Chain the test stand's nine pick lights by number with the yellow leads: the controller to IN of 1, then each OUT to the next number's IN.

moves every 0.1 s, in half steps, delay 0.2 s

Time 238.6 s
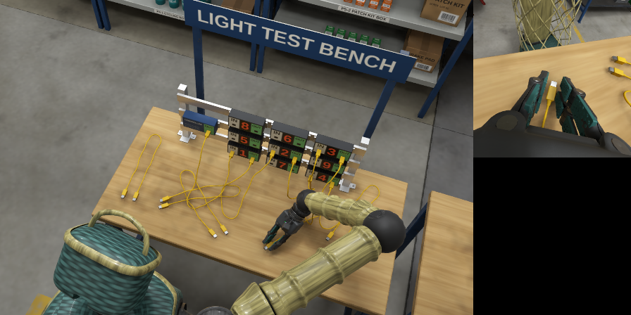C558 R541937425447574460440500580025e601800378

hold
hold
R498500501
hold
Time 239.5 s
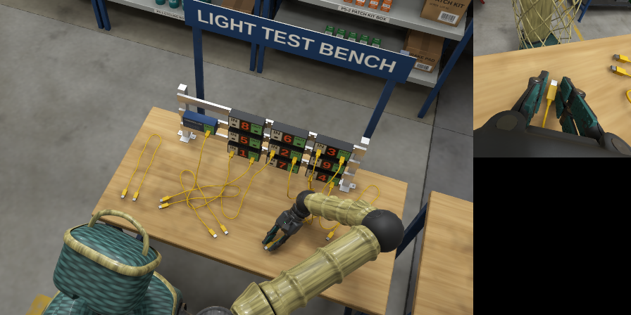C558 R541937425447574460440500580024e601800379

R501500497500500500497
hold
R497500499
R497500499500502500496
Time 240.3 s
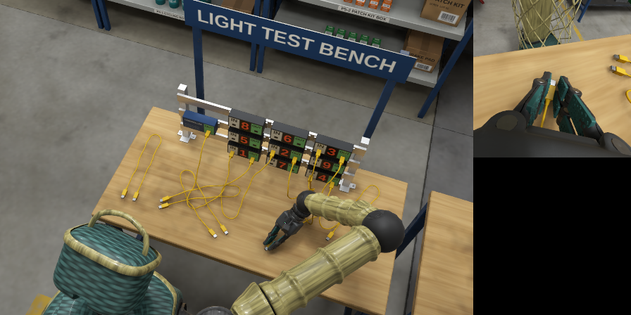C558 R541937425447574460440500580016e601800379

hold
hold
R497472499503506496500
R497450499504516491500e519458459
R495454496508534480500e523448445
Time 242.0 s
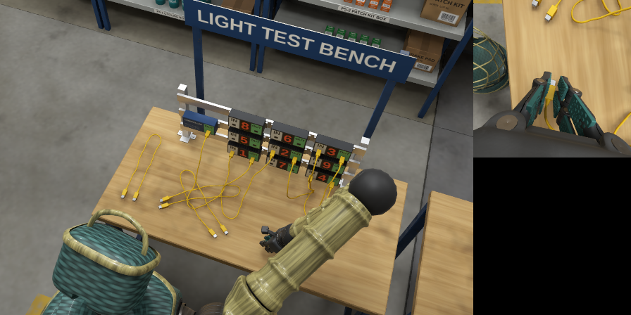C558 R537928420474591533577500564016e588763385

R498508496547544516500e562606454
R496506497549534513500e557618453
R495506498547528512500e549620455
R500504496541524510500e535606464
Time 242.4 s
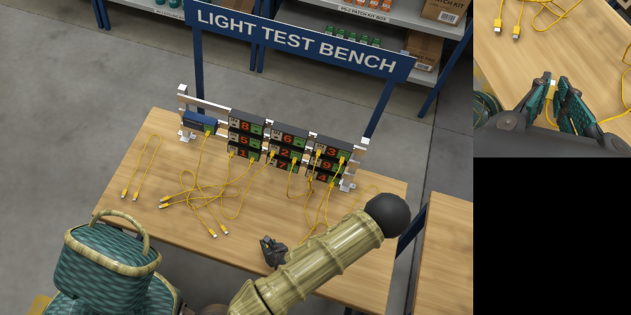C558 R536930419483572567596497528016e601784375

R501504497538522508500
R500506500535520507500
R500516513534516505500
R500528527531512504500
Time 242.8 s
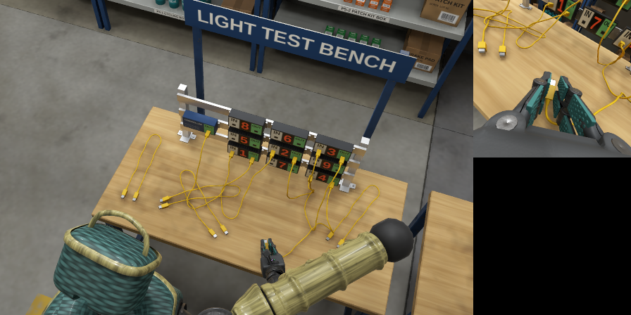C558 R536932419494548588600498508016e606806369

R500532534520506503500
R499526537
R499518528
R498512517
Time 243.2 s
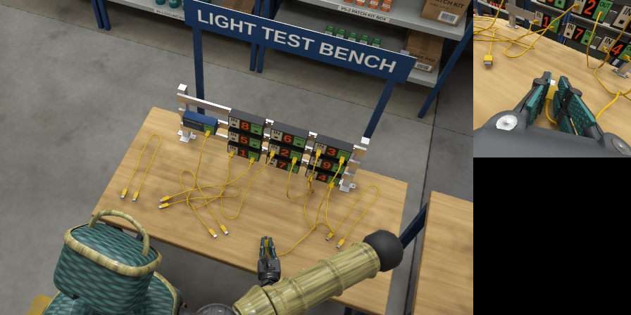C558 R536937425500531595600500500016e603820374

R497508508
R497508504
hold
hold
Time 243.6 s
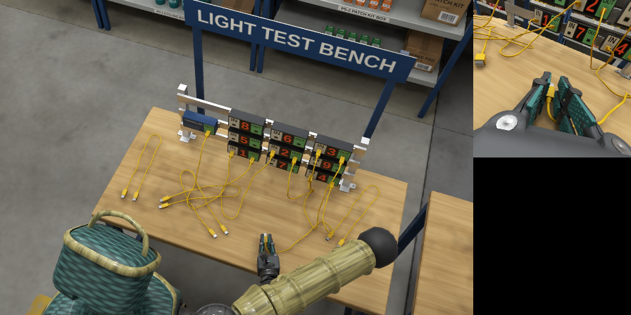C558 R536939427500531595600500500016e602821375

hold
R497508504498498501490
hold
hold
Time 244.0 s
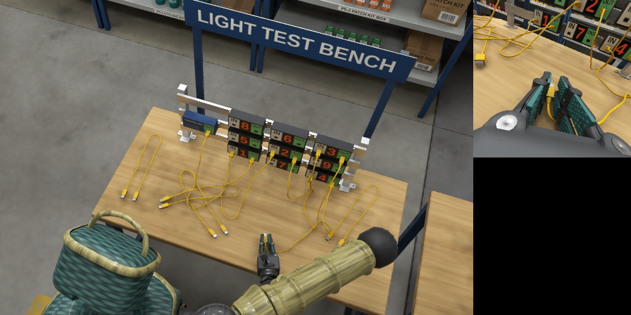C558 R536939427499530595600500501016e602821375

hold
R499506503
hold
R497492504
R497466506498502501500
R489440517500504500500
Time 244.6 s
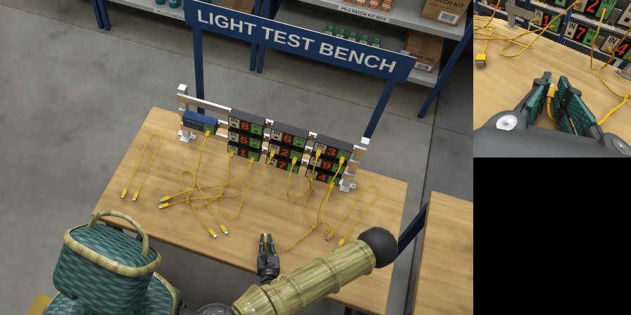C558 R536939428499531595600500501015e603820375

R472430537499506498500
R455426557499510498500e482464534
R446424570500514500500e474466550
R443426577500514500500e469472557
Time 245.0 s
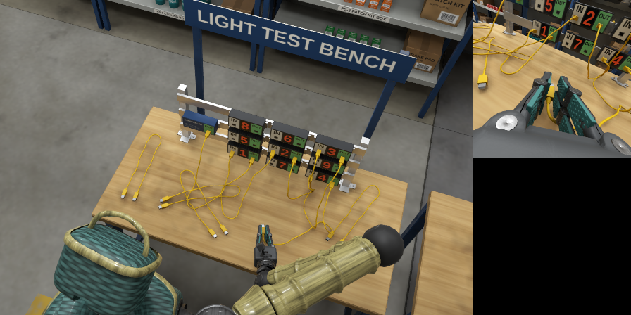C558 R530924436504532595600500496015e602811376

R440428580500514500500e459470564
R438432581500516500500
R436440585499516498500
R435446588499516498500
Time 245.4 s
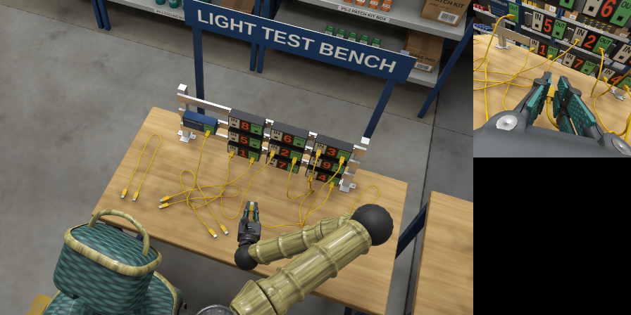C558 R519910451513532594599500486015e597806386

R431454589500516500500
R430462590500516500500
R431470594500516500500e416496577
R441478596500514500500
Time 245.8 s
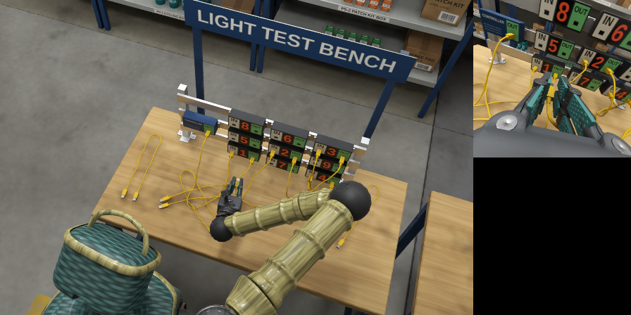C558 R503899473526532591596499472015e579802407

R462484596498512501500
R489490591500508500500
R510496580500502500500
R521500566
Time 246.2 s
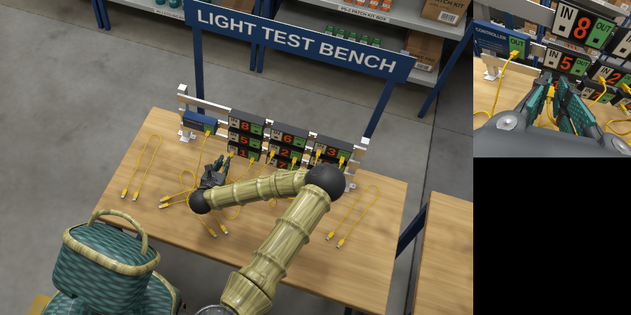C558 R494895492535533588593499464015e567802417

R521500550
R516498535
R511498521
R506500512
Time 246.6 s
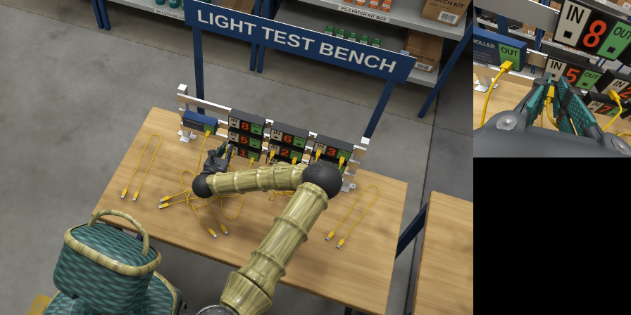C558 R497895506535533588593499463015e565802419

R505500506
R504500503
hold
hold
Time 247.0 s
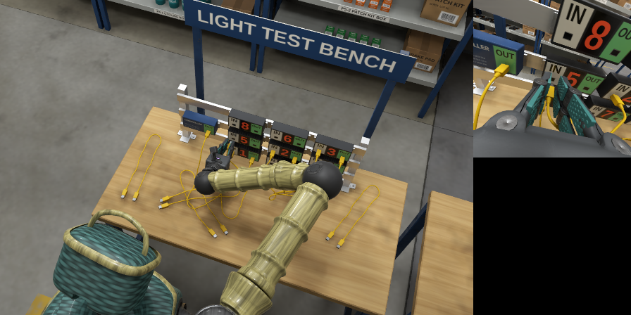C558 R499895509535533588593499464015e565801418

hold
R501498502
R501498506497500499500
R502496508
R502496508498500501500
R503498510498500501500
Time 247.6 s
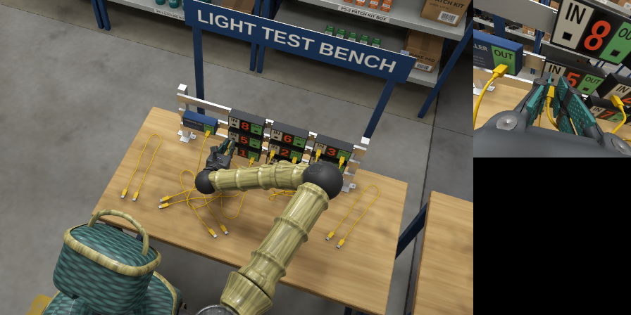C558 R499895509535533588593498464015e565801418

R501498511
R501500511
R503500510
R503500510
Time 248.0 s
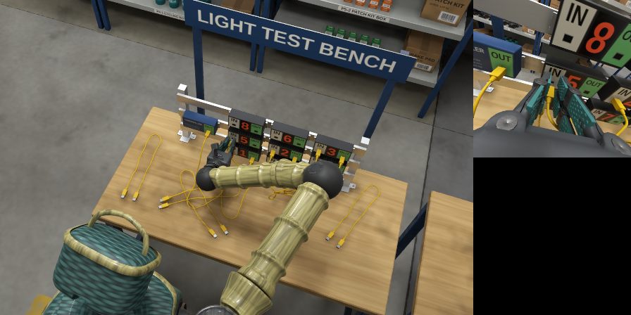C558 R500895512535534587593498464015e565800418

R503498510
R501498511
R503498514500500500500
R504498516
